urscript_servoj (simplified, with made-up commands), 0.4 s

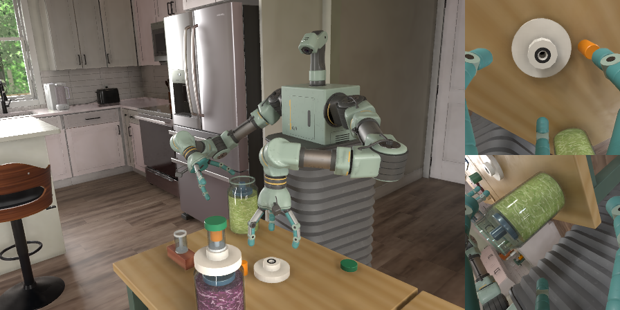R joints 47 31 -39 94 -112 105 -33, 466 -63 137, -22 78 -59, -75 -52 -41, 142, tips 0 -82 147, 71 41 147, -71 41 147. L joints 67 61 -67 105 -139 111 4, 481 360 105, 8 -1 -100, 100 -2 8, 119, tips 0 67 147, 58 -34 147, -58 -34 147. Torso joints 389. Base. Camera 994 1159 597, -43 -86 -26, -89 46 -5
right: servoj([0.8132, 0.5445, -0.6722, 1.6323, -1.9587, 1.8402, -0.5777])
right: rq_move(0)
right: set_thumb([0.000, -0.082, 0.147])
right: set_index([0.071, 0.041, 0.147])
right: set_middle([-0.071, 0.041, 0.147])
left: servoj([1.1664, 1.0613, -1.1764, 1.8325, -2.4291, 1.9390, 0.0757])
left: rq_move(42)
left: set_thumb([0.000, 0.067, 0.147])
left: set_index([0.058, -0.034, 0.147])
left: set_middle([-0.058, -0.034, 0.147])
set_torso([0.389])
set_base([0.000, 0.000, 0.0000])

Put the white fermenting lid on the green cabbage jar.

right: servoj([0.8117, 0.5456, -0.6710, 1.6361, -1.9586, 1.8400, -0.5758])
left: servoj([1.1118, 0.9957, -1.2017, 1.6611, -2.4224, 1.8987, 0.0652])
left: rq_move(41)
left: set_thumb([0.000, 0.068, 0.147])
left: set_middle([-0.059, -0.034, 0.147])
set_base([0.000, 0.000, -0.0001])
